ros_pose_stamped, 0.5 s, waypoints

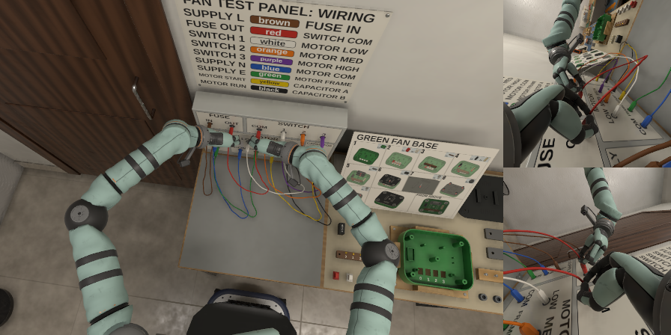R 647 37 231, 50 43 -75, 0 87 50, 0, tips 14 32 91, 16 45 92, 6 37 62. L 649 117 228, 49 -15 -86, 0 98 -17, 0, tips 15 -31 91, 16 -44 92, 6 -36 62. Base. Camera 223 -11 1146, 35 5 -93, 14 -99 0
right_pose: {position: {x: 0.6474, y: 0.0373, z: 0.2312}, orientation: {x: 0.065, y: 0.934, z: 0.250, w: 0.248}}
right_gripper: {position: 0.0000}
right_thumb: {thumb_x: 0.0144, thumb_y: 0.0321, thumb_z: 0.0908}
right_index: {index_x: 0.0157, index_y: 0.0449, index_z: 0.0922}
right_middle: {middle_x: 0.0056, middle_y: 0.0369, middle_z: 0.0619}
left_pose: {position: {x: 0.6488, y: 0.1173, z: 0.2281}, orientation: {x: -0.021, y: 0.964, z: -0.085, w: 0.253}}
left_gripper: {position: 0.0000}
left_thumb: {thumb_x: 0.0148, thumb_y: -0.0312, thumb_z: 0.0907}
left_index: {index_x: 0.0160, index_y: -0.0445, index_z: 0.0918}
left_middle: {middle_x: 0.0055, middle_y: -0.0361, middle_z: 0.0624}
base: {forward: 0.0000, left: 0.0000, turn_left: 0.000}

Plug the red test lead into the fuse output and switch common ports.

right_pose: {position: {x: 0.6523, y: 0.0373, z: 0.2303}, orientation: {x: 0.065, y: 0.934, z: 0.250, w: 0.247}}
right_gripper: {position: 0.0005}
right_thumb: {thumb_x: 0.0154, thumb_y: 0.0375, thumb_z: 0.0885}
right_index: {index_x: 0.0168, index_y: 0.0389, index_z: 0.0902}
right_middle: {middle_x: 0.0055, middle_y: 0.0369, middle_z: 0.0621}
left_pose: {position: {x: 0.6532, y: 0.1165, z: 0.2276}, orientation: {x: -0.021, y: 0.964, z: -0.084, w: 0.253}}
left_thumb: {thumb_x: 0.0170, thumb_y: -0.0437, thumb_z: 0.0836}
left_index: {index_x: 0.0187, index_y: -0.0315, index_z: 0.0837}
left_middle: {middle_x: 0.0055, middle_y: -0.0362, middle_z: 0.0605}
base: {forward: 0.0001, left: 0.0000, turn_left: 0.000}
